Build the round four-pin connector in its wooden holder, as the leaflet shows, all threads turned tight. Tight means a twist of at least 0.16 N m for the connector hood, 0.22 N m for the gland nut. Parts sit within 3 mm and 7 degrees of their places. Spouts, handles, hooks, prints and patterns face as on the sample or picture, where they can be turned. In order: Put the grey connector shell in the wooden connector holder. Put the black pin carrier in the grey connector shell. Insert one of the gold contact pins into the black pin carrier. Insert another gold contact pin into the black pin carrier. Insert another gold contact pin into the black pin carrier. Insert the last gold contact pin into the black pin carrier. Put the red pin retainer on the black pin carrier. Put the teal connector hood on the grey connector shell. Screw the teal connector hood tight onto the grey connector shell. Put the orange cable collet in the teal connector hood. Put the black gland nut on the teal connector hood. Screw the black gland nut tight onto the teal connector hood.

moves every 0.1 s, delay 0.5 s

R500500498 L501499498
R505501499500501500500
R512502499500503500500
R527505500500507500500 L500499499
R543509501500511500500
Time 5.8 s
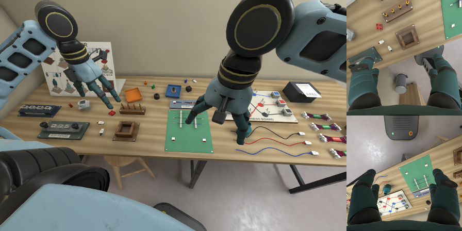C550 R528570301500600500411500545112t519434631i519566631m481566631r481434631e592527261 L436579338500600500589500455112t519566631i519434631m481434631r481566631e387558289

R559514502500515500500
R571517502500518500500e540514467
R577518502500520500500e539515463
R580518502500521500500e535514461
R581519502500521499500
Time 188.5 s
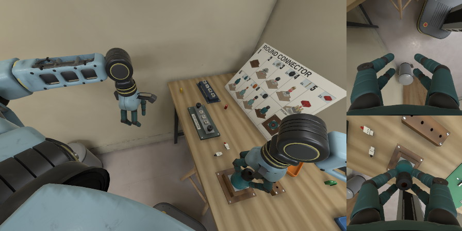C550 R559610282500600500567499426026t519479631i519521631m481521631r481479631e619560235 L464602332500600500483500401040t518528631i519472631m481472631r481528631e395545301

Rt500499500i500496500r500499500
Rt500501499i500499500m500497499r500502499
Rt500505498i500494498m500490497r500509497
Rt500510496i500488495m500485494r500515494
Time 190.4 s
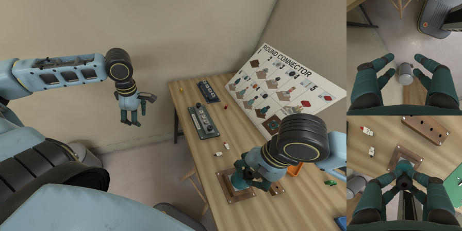C550 R559610282500600499562499422008t519488630i519513630m481514631r481487630e619561235 L464602332500600500483500401040t518528631i519472631m481472631r481528631e395545301

R500500499500574500500
R500500499500574500500
R500500499500574500500e499500501
R500501499500574500500
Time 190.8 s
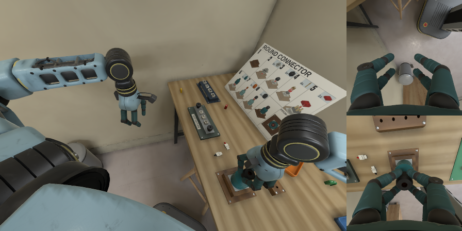C550 R559610282500600499495499400008t519488630i519513630m481514631r481487630e619562235 L464602333500600500483500401040t518528631i519472631m481472631r481528631e395545302

R500501499500573500500
R500500499500573500500
R500500500499574500500
R500500499499574500500
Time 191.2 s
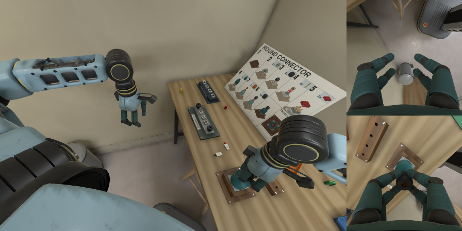C550 R559610282500600500423500436008t519488630i519513630m481514631r481487630e619563235 L464603333500600500483500401040t518528631i519472631m481472631r481528631e395545302

R500500499500574500500
R500501499500574500500i501487494e500502499
R500501499500574500500
R500500499500574500500
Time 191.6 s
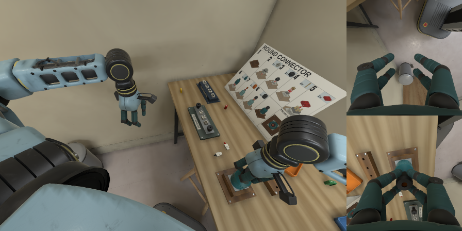C550 R559610282500600500401500513008t519488630i519513630m481514631r481487630e619564235 L464603333500600500483500401040t518528631i519472631m481472631r481528631e395545302

R500500500500574500500
R500500500500574500500
R500500499500574500500e500501500
R501500499500574500500
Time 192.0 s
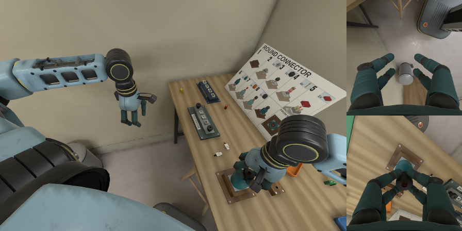C550 R559610282500600500442500582008t519488630i519513630m481513631r481487630e618565235 L464603333500600500483500401040t518528631i519472631m481472631r481528631e395545302

R501500499500574500500
R500500499500574500500
R500500499500574500500
R500500499500574500500
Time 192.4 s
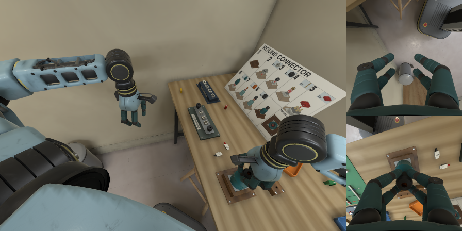C550 R559611282500600500521500598008t519488630i519513630m481513631r481487630e618566235 L464603333500600500483500401040t518528631i519472631m481472631r481528631e395545302

R500500499500574499500
R500500499500570499500e499502501
R500500499500551500500
hold
